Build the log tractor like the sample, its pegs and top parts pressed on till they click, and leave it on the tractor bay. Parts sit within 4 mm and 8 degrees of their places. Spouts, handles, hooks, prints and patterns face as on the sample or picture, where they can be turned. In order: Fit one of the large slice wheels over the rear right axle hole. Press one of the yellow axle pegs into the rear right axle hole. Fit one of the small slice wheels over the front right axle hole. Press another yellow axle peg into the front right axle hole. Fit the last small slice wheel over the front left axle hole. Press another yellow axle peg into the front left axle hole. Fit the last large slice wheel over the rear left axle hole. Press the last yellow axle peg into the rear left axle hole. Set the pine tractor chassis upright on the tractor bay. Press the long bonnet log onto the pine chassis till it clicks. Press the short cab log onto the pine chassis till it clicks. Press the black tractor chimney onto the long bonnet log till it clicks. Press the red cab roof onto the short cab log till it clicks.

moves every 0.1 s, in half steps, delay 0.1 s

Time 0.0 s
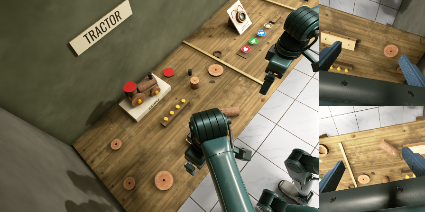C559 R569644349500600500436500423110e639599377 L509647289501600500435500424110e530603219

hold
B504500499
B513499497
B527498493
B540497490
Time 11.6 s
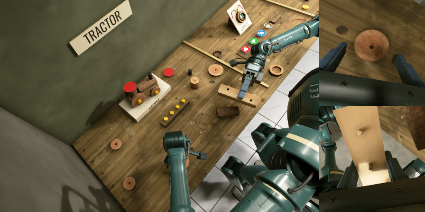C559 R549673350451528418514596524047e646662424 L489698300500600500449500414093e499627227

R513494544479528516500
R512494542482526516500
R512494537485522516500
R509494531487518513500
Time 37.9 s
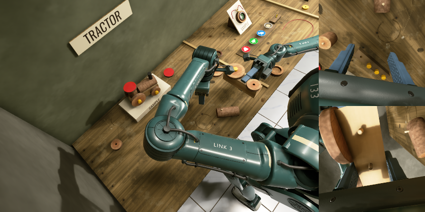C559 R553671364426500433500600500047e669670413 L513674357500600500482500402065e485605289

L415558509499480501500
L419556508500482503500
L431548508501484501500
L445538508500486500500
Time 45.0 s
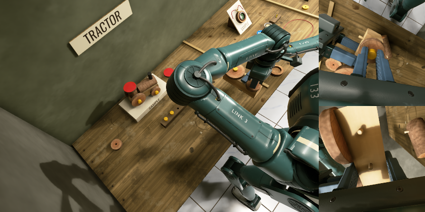C559 R553671364426500433500600501047e669670413 L561662358500600500449500414016e501592316

hold
R500498500516500515500 L500502500500500500540
R500498500534500531500 L500502500500500500540
R501502499553500546500 L499500501500500500540
R500502500566500559500 L500496500500500500538
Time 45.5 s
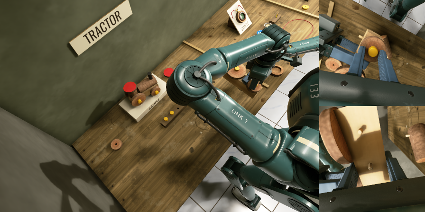C559 R553671364426500433488598513047e669671412 L561663358500600500449500414030e501593316

R500502497573498566500 L499486501
R500500500577500570500 L496476499e501484487
R500500500579500571500 L473468493501500501500
R500500500579500571500 L446470486501498501500
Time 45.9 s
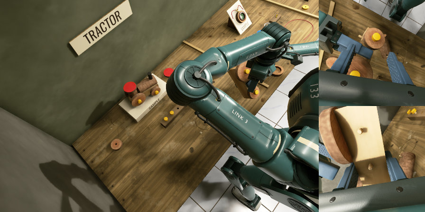C559 R553671364426500433448563558047e669677407 L561660358500600500449500414066e501591315

R499500499581500571500 L416488480501496501500
R506498491583496573490 L394508480501494504500
R514492480584492577490 L382520486503490508500
R518490470586488578490 L375524493506486511500e465524418
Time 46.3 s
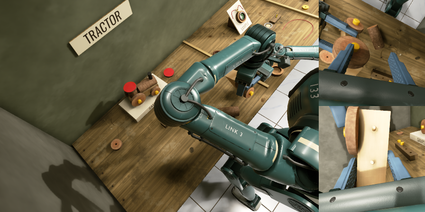C559 R551672368423502437437492577059e668683401 L548657352503600499447500415067e493594301

R517494466589484578460 L378522496e472522417
R498494487587490577460 L395526478503492506500
R499500496561494555460 L425520482501494504500
R500500500526498525461 L469510492
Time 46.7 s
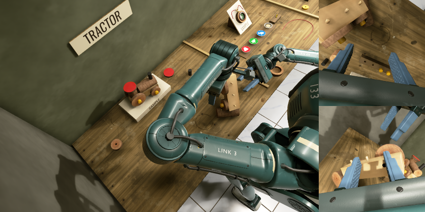C559 R553671364425501434459421545039e667689394 L523662348498600501452500412068e486600283

L496502499
hold
hold
R496502504508504494540 L472510492500498500500
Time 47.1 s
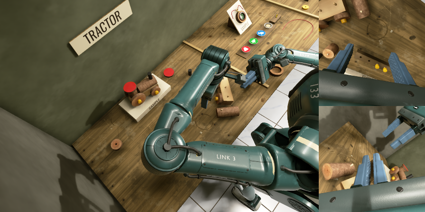C559 R553671364426500433468412535003e667690392 L519663347498600501453500412068e485601281

R492506509518510490540 L442520485
R487508510524512487540 L418528478500496500500
R485508513527512484540 L406530476500494503500
R486508514527514481540 L402532474500494503500
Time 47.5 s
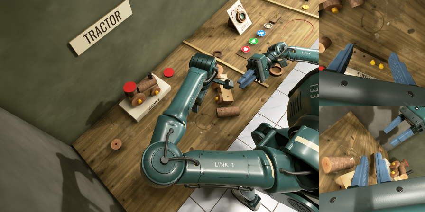C559 R552672366422512438465410527019e667686397 L508667344498600502454500411068e484606273

R486508514525514480540 L401534473501494501500e501522453
R486508514525512480540 L401534473501494501500
R487510516525512480532 L404532476500494503500
R490514516525512477500 L401534476500494503500
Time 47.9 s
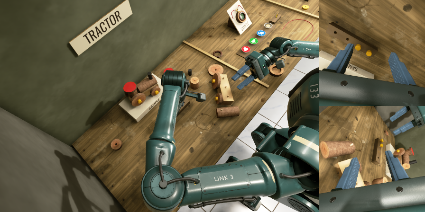C559 R548674369420535451454412513055e662682405 L487674338497600502459501409068e484612263

R493516513524510476500 L402534474500494503500
R494520511522510474500 L401532473500494503500
R494522511522510474500 L402532474
R496522513521510473500 L399534474501494501500
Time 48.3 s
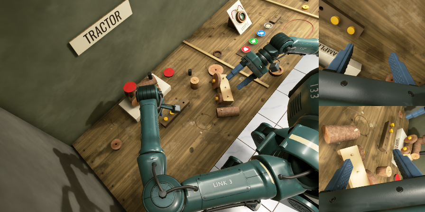C559 R547677372425556465439420502078e652681410 L465681332495600502463500407068e484616259

R497522511519508472500 L402534474501494501500e497506511
R499522510518508470500 L404532476500494503500e495508523
R497520511517508469500 L402530477500494503500e493516530
R497520511517508469500 L401534476500494503500e491522541
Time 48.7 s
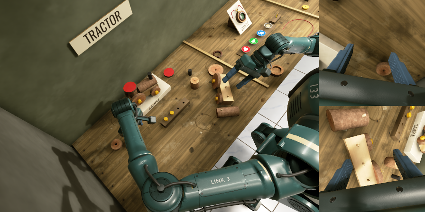C559 R546682374437575480424435496078e639679413 L444689327495600502466500406068e483619262

R499520510514506469500 L404534476500496503500e492522548
R500520508510506467500 L419528480500496503500
R500520508510506467500e442472508 L436522485501496501500
R500516506508504469500e451464516 L463512495
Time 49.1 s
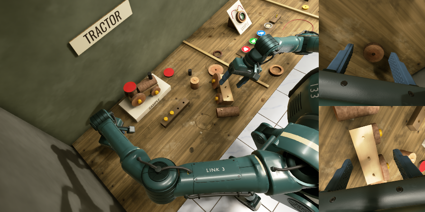C559 R545686376456590492410456494078e626675414 L423696321494600502470500405068e481624271

R500512506505504474500e462462516 L489504500
R501506504e482476510
R501502501501500496500
hold
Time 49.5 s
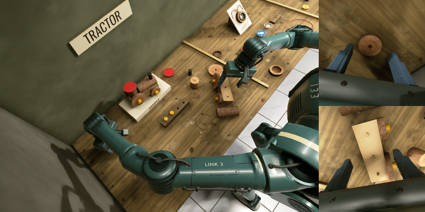C559 R545689377473596497404473495078e618668417 L419698320494600502471500404068e481626275

hold
R492520503 L499518504
R486540506501498501500 L499536507499500501500
R486544506 L500540506
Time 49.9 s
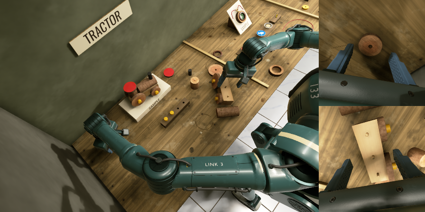C559 R545691378473596498404473495078e618668416 L418699320493600503471500404068e481627276

R490534502 L500532503
R496520499 L501518501
R497506500 L500506500
hold
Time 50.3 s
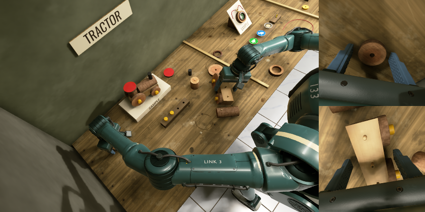C559 R542698378473596498404473494078e619670415 L418706321493600502471500404068e481631278

hold
R497512500501498499482
R494522500
R496522499
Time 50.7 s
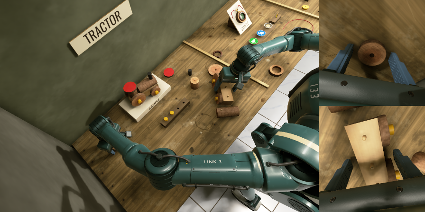C559 R542699378473596498404473493078e619670415 L418706321493600502471500404068e481631278

R496516499
hold
hold
hold
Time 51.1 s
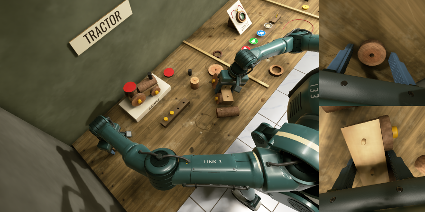C559 R541703378474596498404474493060e619672414 L418706321493600502471500404068e481631278

R500500500500500500460 L500500500500500500460
R500500500500500500460 L500500500500500500460
R500500500500500500460 L500500500500500500460
R500500500500500500460 L500500500500500500460
R500500500500500500490 L500500500500500500460
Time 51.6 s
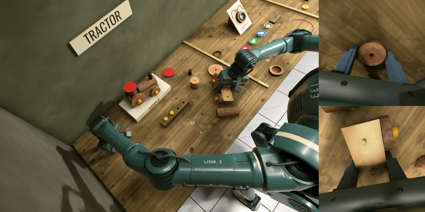C559 R541703378474596498404474493047e619672414 L418706321493600502471500404051e481631278

R500500500500500500490 L500500500500500500490
R500494500500500500490 L500500500500500500490
R500482500 L500500500500500500490
R500468500
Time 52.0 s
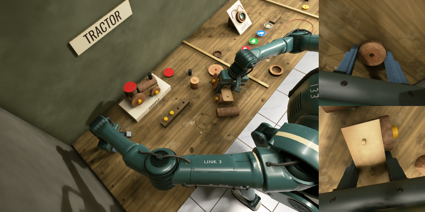C559 R541703378474596498404474493047e619671414 L418706321493600502471500404050e481631278

R499458499
R500444500501504499500
R504430501501510493500e466448520
R507434501501516487500e462428527
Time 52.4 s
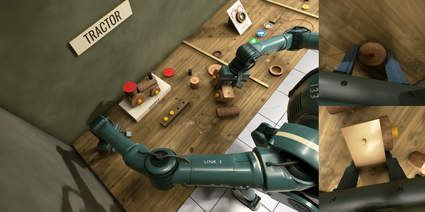C559 R541694378474597499404474494047e616668416 L418706321493600502471500404050e481631278

R511458503500524483500e468432522
R514480503498528479500e475442514
R516490501497530477500e477444512
R514494500496530479500e482446510
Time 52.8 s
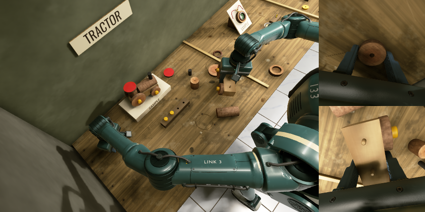C559 R544684378487599502401487510047e609654420 L418706321493600502471500404050e481631278

R514494500494532477500e483446509
R514492500493530479500e487450507
R514492497493530479500e493456507
R514492497491530480500e496454507
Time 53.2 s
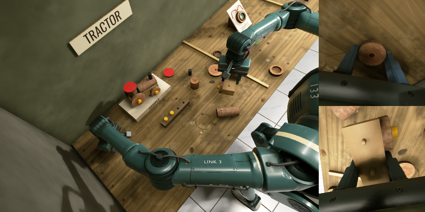C559 R547683378504600499406504533047e605642422 L418706321493600502471500404050e481631278

R514492497490530482500e497454506
R513490498488530480500e499464504
R511490497487530482500
R513492496487530482500
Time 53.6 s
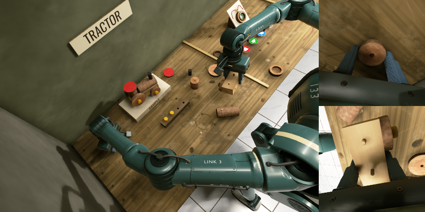C559 R550681378518598489418521553047e604633424 L418706321493600502471500404050e481631278

R513492496486530483500
R511490494484530485500
R510490493484530485500
R510492493484530485500 L500492500
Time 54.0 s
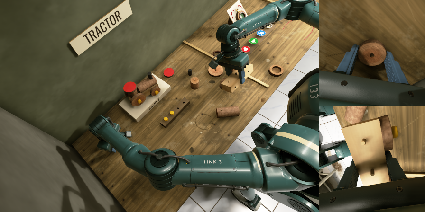C559 R553680377526593473436538567047e606635424 L418706321493600502471500404050e481631278

R508492494481530487500 L500480500
R507492493480530489500 L511460506
R506492491480532489500 L530442512
R506492491480530489500 L553440521500502500500
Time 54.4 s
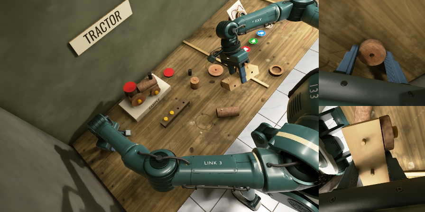C559 R555678375527585454457553573047e611638426 L419701322493600502471500404050e481628276

R504492490480530492500 L574448528501504499500
R503492489479530493500 L587456534501506499500e504466465
R503494489479530493500 L589458534499506499500
R501494490477530495500 L588458536499506499500
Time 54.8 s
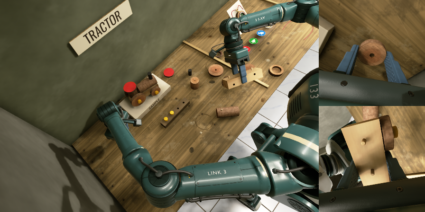C559 R555677373519574436478567571047e618642428 L434690327492600503468500405050e482620267

R500494489477530497500e542534502 L588460536
R500494489477530497500 L591458536501504499500
R500494489479530499500 L589458534501506499500
R498494487477530500500 L588458536501506499500e503474508
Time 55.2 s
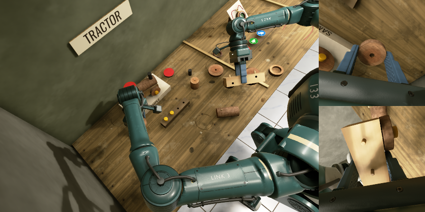C559 R556676370505562421496579561047e627649428 L454681335492600502465500406050e483616264

R497494489477530500500 L589460537499506499500
R498494490477530503500 L591460536499506499500
R497494492479532504500 L591462536501506499500
R496494490477530506500 L591464536501506499500
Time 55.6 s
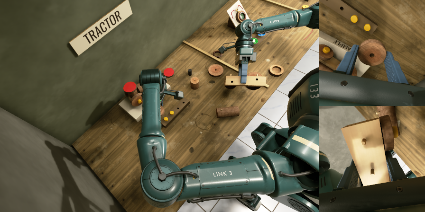C559 R555674368485547413508588547047e638654428 L473672343493600502461499408050e483610267

R497494492479530507500 L592466537
R499494493479530507500 L592470537499504499500e506468548
R499494493479530510500 L595474537500506500500e509468554
R497494494480530512500 L597476539501506499500e512470556
